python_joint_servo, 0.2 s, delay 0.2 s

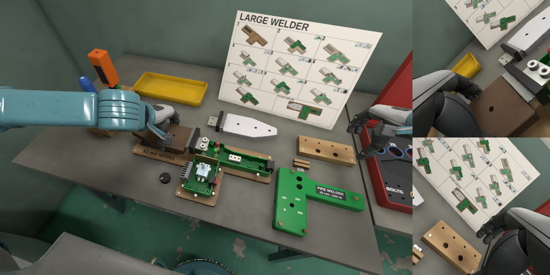R joints -42 125 42 123 57 -51 80, 524 -260 902, 0 0 -100, 100 0 0, 64, tips 15 7 124, 24 86 126, 6 87 126. L joints 79 61 -85 134 35 -78 78, 463 219 832, 0 0 -100, -100 0 0, 78, tips 15 0 126, 24 -93 126, 6 -93 125. Torso joints 219. Base. Head 16 53. Camera 177 21 1263, 57 16 -80, 28 -96 0
right.servo_j([-0.735, 2.185, 0.734, 2.150, 1.002, -0.898, 1.403])
right.gripper.move(0.064)
right.move_thumb(0.015, 0.007, 0.124)
right.move_index(0.024, 0.086, 0.126)
right.move_middle(0.006, 0.087, 0.126)
left.servo_j([1.373, 1.067, -1.481, 2.344, 0.610, -1.356, 1.369])
left.gripper.move(0.078)
left.move_thumb(0.015, 0.000, 0.126)
left.move_index(0.024, -0.093, 0.126)
left.move_middle(0.006, -0.093, 0.125)
torso.move(0.219)
base.move(0.000, 0.000, 0.000)
head.move(0.280, 0.932)

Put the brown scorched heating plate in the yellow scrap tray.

right.servo_j([-0.737, 2.184, 0.733, 2.150, 0.998, -0.897, 1.405])
right.gripper.move(0.065)
right.move_thumb(0.015, 0.006, 0.125)
right.move_index(0.024, 0.087, 0.126)
left.servo_j([1.392, 1.067, -1.475, 2.350, 0.634, -1.366, 1.365])
left.gripper.move(0.063)
left.move_thumb(0.017, -0.044, 0.122)
left.move_index(0.023, -0.067, 0.125)
left.move_middle(0.006, -0.069, 0.121)
head.move(0.282, 0.930)
